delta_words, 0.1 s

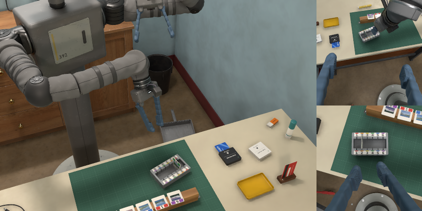R -1 984 921, 27 90 -34, -70 -6 -71, 30. L -7 766 1181, 13 73 -67, -99 12 -6, 124. Camera 1170, 1 69 72, 100 -1 0

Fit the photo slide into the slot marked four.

R right 49 down 47 near 29 cw 7 tipright 1 L tipaway 0
